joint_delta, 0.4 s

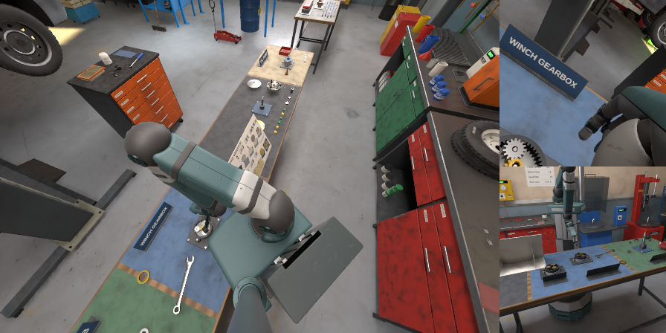R joints -33 55 147 -59 9, 318 191 1011, -4 9 -100, 90 43 0, 33, tips 15 13 124, 15 80 125, 7 44 74. Torso joints 914. Base. Camera -6 132 1850, 41 -31 -86, -61 -79 0

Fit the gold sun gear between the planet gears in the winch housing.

done
